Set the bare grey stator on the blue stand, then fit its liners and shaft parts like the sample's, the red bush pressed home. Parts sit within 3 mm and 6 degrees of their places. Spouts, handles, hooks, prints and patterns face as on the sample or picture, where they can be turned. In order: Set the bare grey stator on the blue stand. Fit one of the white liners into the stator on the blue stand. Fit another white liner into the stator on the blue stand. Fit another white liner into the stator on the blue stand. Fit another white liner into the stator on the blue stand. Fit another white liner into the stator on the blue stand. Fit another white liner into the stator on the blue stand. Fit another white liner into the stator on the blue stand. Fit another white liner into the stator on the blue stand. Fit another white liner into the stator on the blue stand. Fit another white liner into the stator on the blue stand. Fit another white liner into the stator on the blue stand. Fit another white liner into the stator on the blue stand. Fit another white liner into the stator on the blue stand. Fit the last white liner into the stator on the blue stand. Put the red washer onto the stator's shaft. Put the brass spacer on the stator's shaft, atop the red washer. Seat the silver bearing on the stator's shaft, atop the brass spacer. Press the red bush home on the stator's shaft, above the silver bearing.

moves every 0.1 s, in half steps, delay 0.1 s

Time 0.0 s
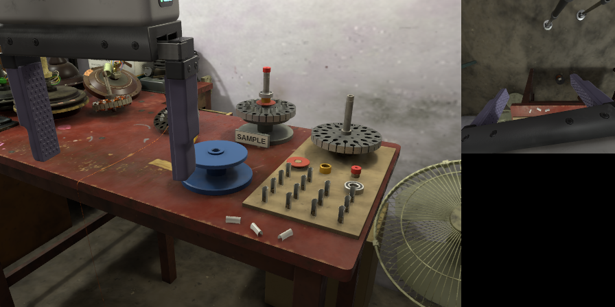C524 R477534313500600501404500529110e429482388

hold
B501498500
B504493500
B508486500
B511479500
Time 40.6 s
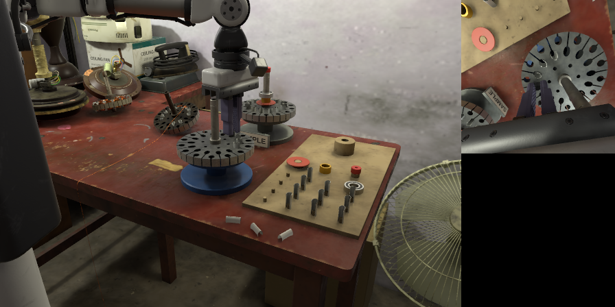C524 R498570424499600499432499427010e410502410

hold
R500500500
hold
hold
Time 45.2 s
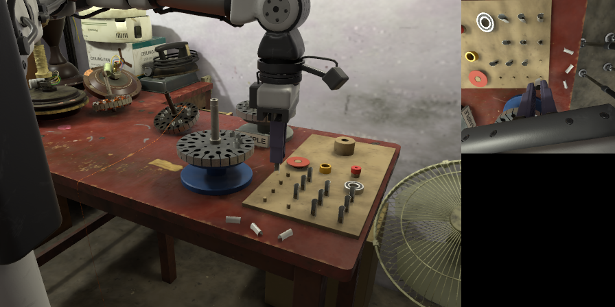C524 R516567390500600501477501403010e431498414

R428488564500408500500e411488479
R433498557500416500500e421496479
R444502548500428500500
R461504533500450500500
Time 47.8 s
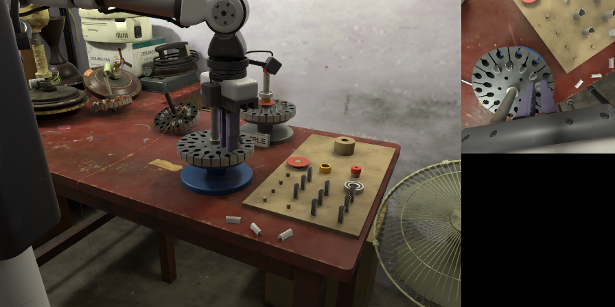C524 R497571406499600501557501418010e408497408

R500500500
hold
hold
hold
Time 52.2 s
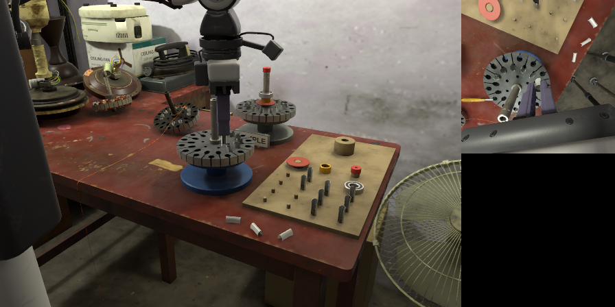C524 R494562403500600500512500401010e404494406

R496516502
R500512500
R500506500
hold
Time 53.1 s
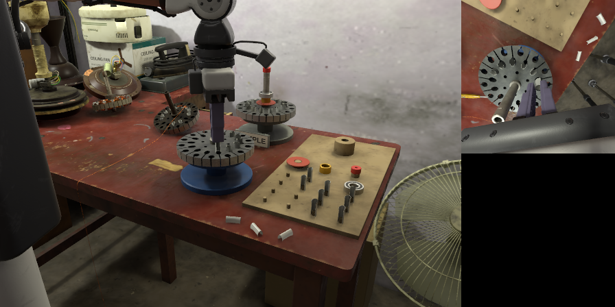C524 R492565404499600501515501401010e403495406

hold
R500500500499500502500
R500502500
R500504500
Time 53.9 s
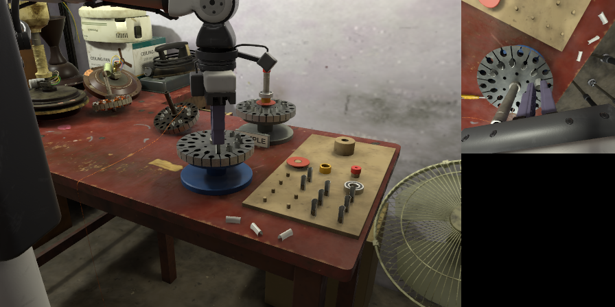C524 R492567404498600500515500401010e403495406

R500514500
R500514500
R499514502
R499514502
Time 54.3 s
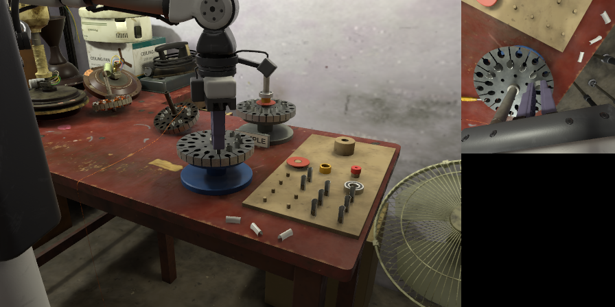C524 R492569404498600500515500401010e404496407

R499512502500500500512
R500508500
hold
hold
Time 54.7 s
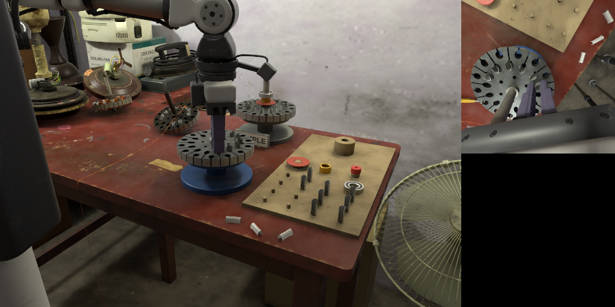C524 R492571404498600500515500401017e404497407

hold
hold
R502490501
R504480501500502500500
R517482497500508500500
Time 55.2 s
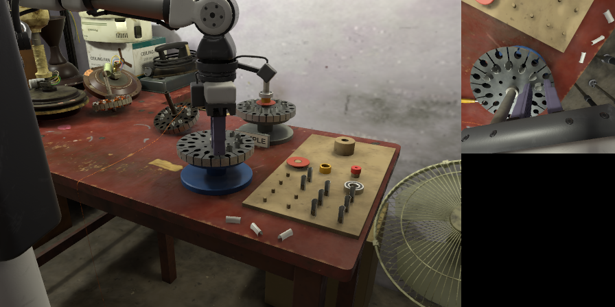C524 R492570404498600500515500401022e404497407

R535492496500516500500
R562500494500530500500
R584504490500542500500
R604516487501552498500
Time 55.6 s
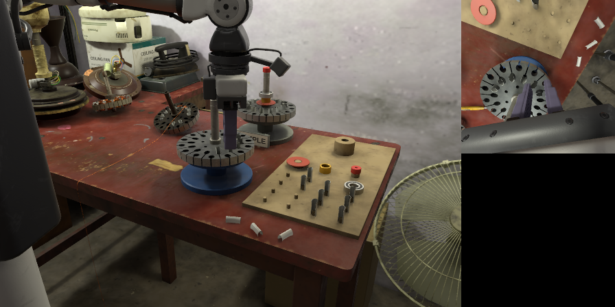C524 R500568403498600500503500400022e411496410

R614528487500556497500
R606544488500552497500
R587552490501542498500
R560542492501530498500
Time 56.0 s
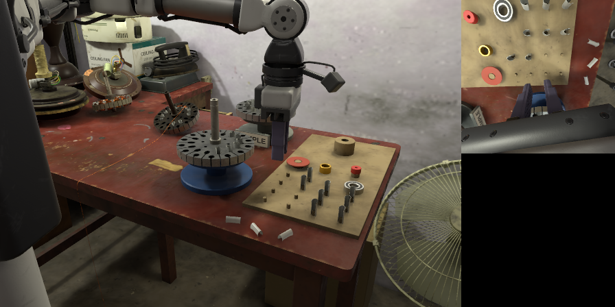C524 R522574401499600500465500406022e434502415

R538526496501518498500
R516514499501508498500
hold
R500500500
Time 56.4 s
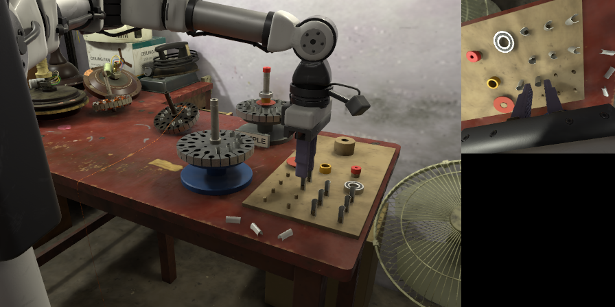C524 R531581399499600501451500413022e444506416

hold
R500500500
R499510502
R499518502498500499487
R500514500
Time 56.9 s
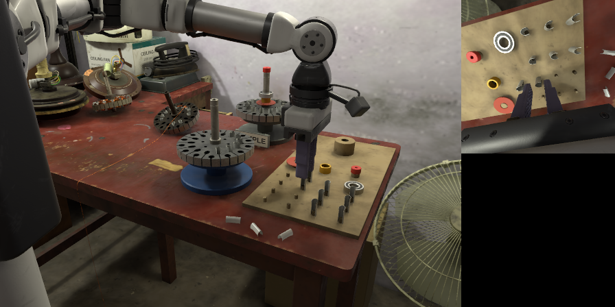C524 R531581399499600501451501413022e444506416

hold
hold
hold
hold
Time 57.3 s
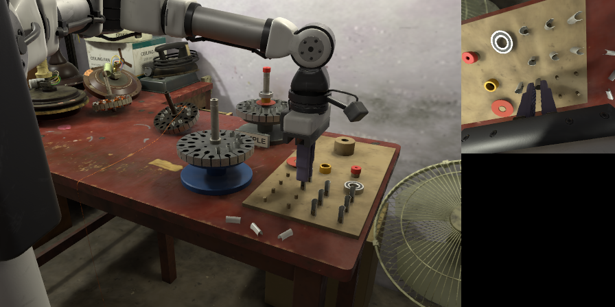C524 R531583399500600500451500413010e443507416

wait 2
R497486500500498500500
R496468502500494500500
R492440507500480500497
R487420510500464500507
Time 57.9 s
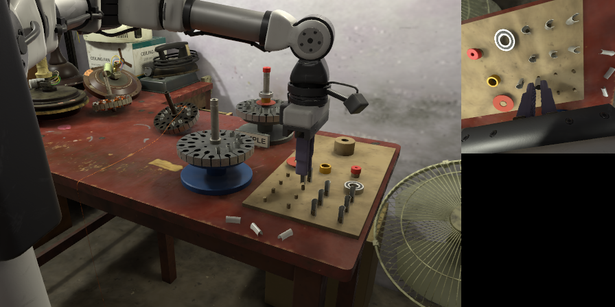C524 R531579400500600500454500411010e443505416

R477418518499442502500
R471432523499424502500e468462493
R467458528499410502500e465472494
R466482529499404502500e465478494
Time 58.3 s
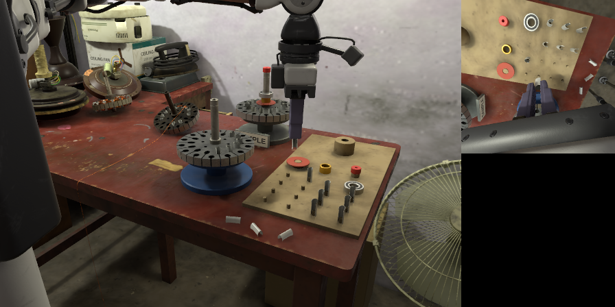C524 R526563404500600500499500400010e437496414

R465494531500402503500e465482494
R462500531502402501500e463484493
R462500531502402501500e463488493
R463500530500402500500
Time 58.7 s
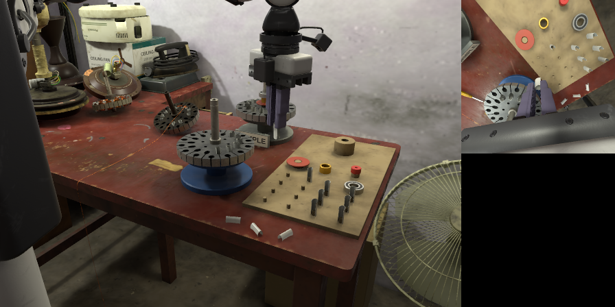C524 R518562411499600500565501424010e430492413

R465500531500400500500
R463500530502400501500
R463500530502402501500
R463500530500402500500
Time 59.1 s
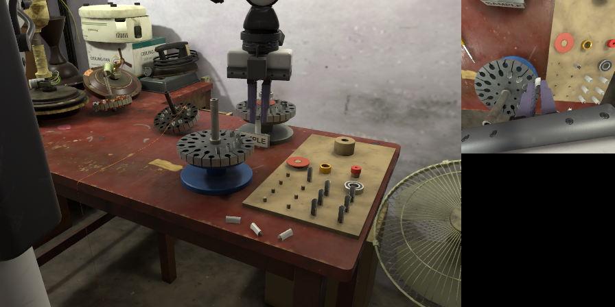C524 R510561417498600500599502488010e422489411

R461500529500400500500
R463500527500400500500
R461500526502402501500e471484486
R462500524502406501500
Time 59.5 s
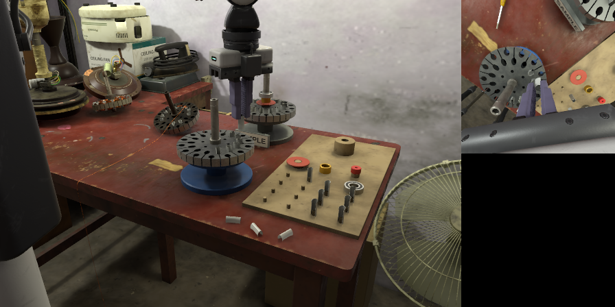C524 R502562423498600499582502557010e416484408

R465500521502416501500
R469502515501430498500
R479510505501452498500
R487514498500470500500
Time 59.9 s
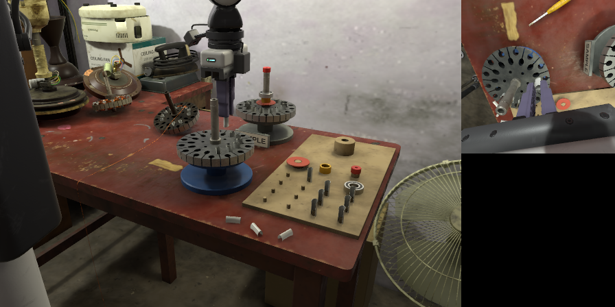C524 R495562427499600500538500593010e411481405

R495514496499486502500
R498512499
R500508500500500500500
R502506501
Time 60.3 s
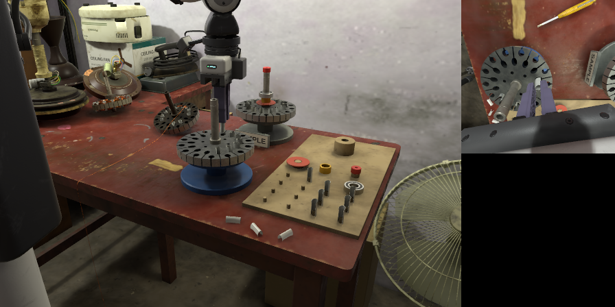C524 R493565426498600500529501596010e410481405

hold
hold
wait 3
R500500500500500497500
R500502500
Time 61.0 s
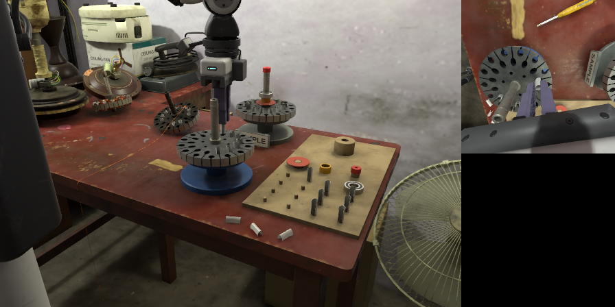C524 R494565427499600500529501596010e410481405

R500502500500500497500
R501502498
R501502498
R500504500
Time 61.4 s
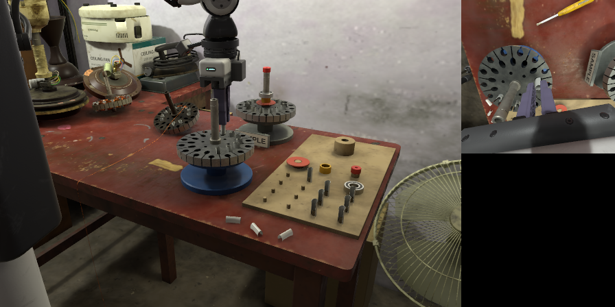C524 R494566426500600500529500596010e409482405

R500508500
R500510500
R500512500
R500512500
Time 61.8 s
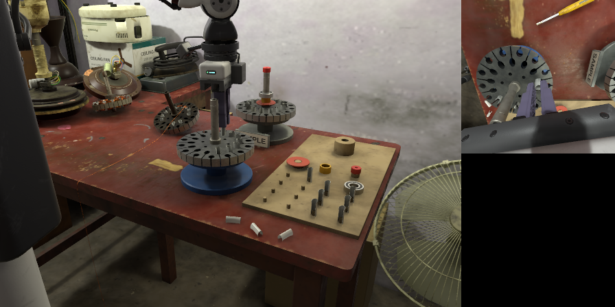C524 R494567426500600500529500596010e409483405

R500514500
R500514500
R500516500
R500514500
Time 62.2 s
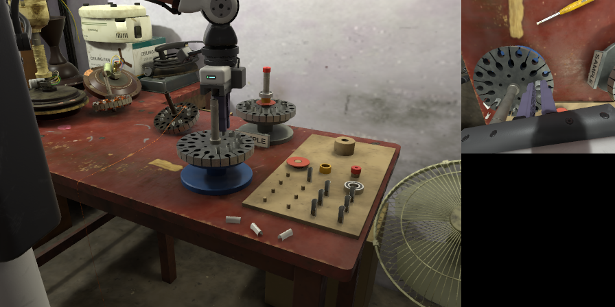C524 R494569426500600500529500596010e409484405

R500512500498500499512
hold
R500500500500500500500
hold
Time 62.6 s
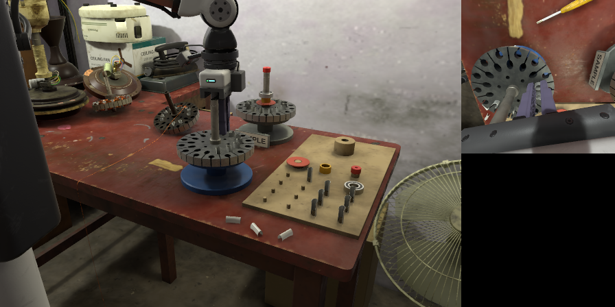C524 R494571426501600499529501596017e409485406

hold
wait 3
R500498500
R502490501
R504484501
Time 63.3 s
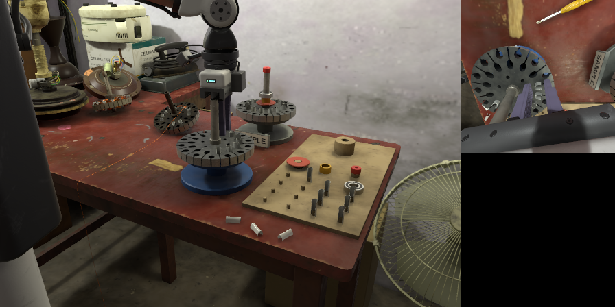C524 R494571426501600499529501596022e409484406

R516488495500502500500
R532496487500506500500
R554500478500508500500
R573500469500510500500
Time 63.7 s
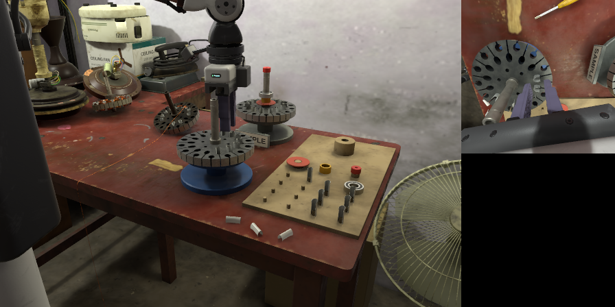C524 R497568425501600499531500595022e412483406

R584504460499514502500
R592512456500514503500
R593524455502514501500
R592536456501514498500
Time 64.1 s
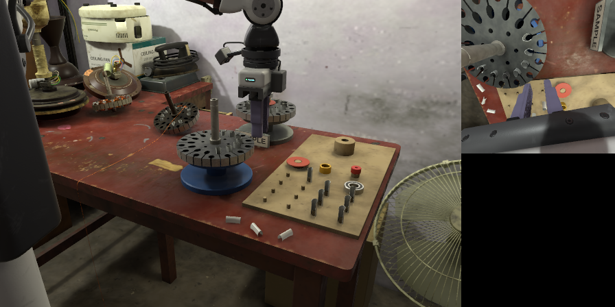C524 R514569417499600499539501592022e428485411

R580544462500514500500
R567544467500510500500
R547534477500506500500
R528520486501504498500
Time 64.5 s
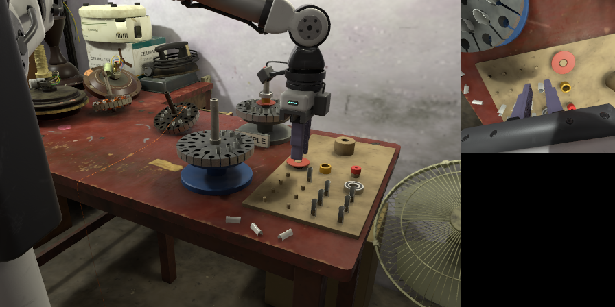C524 R532578409499600500548501588022e446491413

R512510494
hold
hold
hold
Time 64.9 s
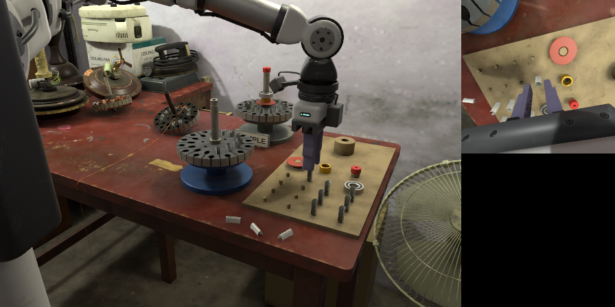C524 R535581407499600500549500587022e450492413

R499508502
R500518503500500500486
hold
R500506500
hold
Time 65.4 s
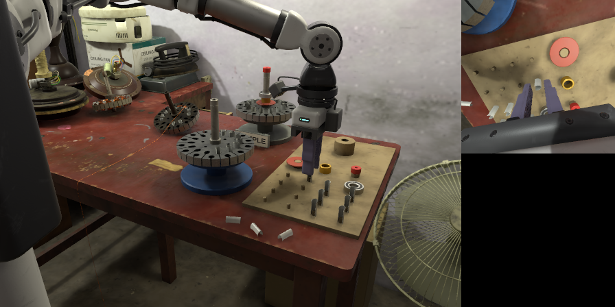C524 R535584407499600500550500587022e450494413

hold
hold
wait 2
R500486500500502500500
R497468500499504502500
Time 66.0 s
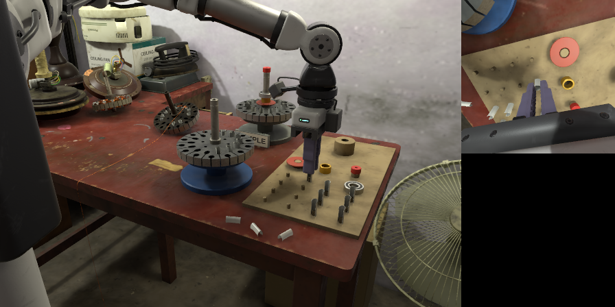C524 R535584407499600500550500587010e450494413

R488440506500516500500
R479420512500532500500e464470495
R467418518500552500500
R457432525500568500500
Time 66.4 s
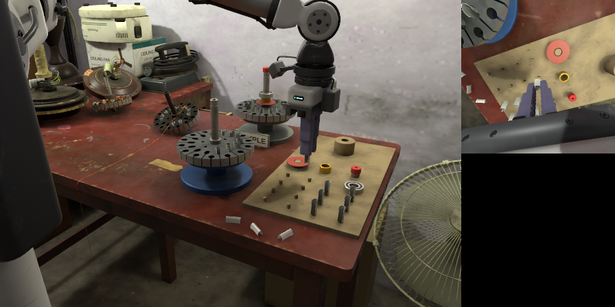C524 R533572409499600500560500580010e446489413

R447458531502582501500
R442482534502590501500
R439498535499594502500
R438500534499596502500
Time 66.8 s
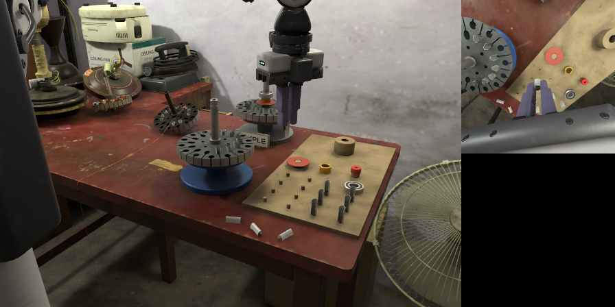C524 R522562415499600501594501535010e434487412

R439500532500596500500
R439502532500594500500
R439502532502594501500
R439502529502594501500
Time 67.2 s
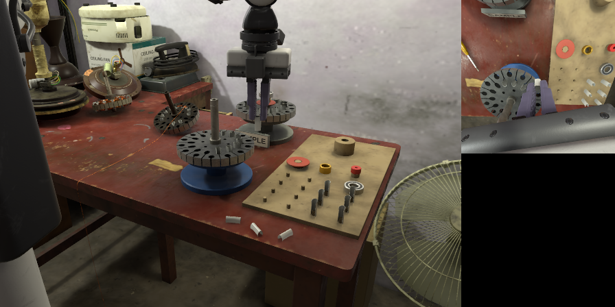C524 R509562422499600500594501467010e421490411

R437500525500594500500
R436500522499592502500
R445500514499580502500
R454502506499566502500
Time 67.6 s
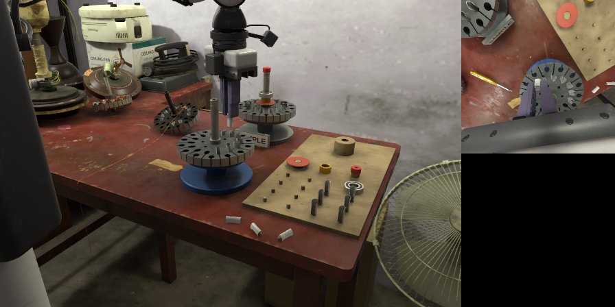C524 R496562427499600501552501415010e408494408

R470506497500548500500
R483510493500530500500
R495512494
R500510497500504500500
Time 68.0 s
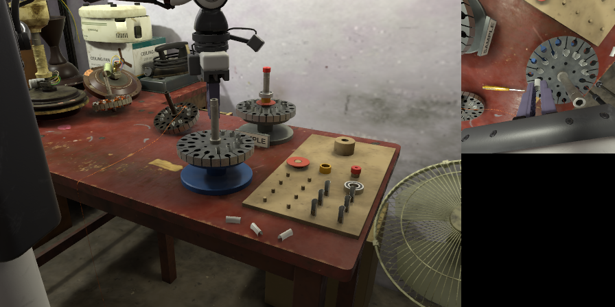C524 R489563427499600500517501402010e402496405

R500508500
R500506500
hold
hold
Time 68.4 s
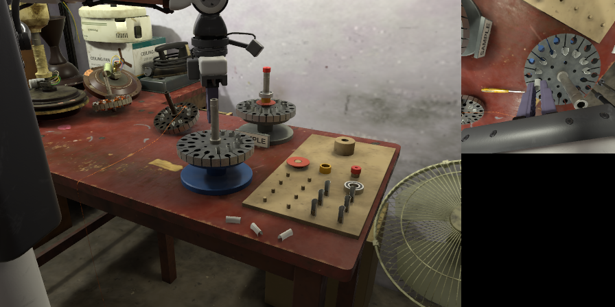C524 R489565427499600500515501401010e401497406

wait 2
R498500499
R498502499
R498502499498500499500
hold
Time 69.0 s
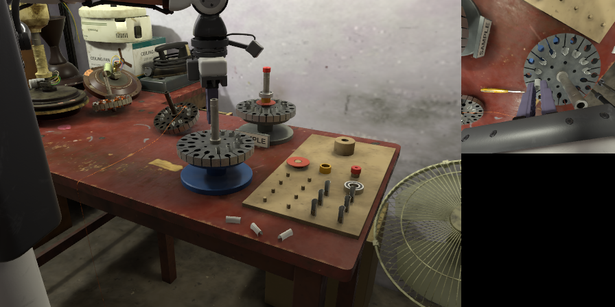C524 R489565427499600500515500401010e401497405

R500502500
R501504498
R501506498
R500508500
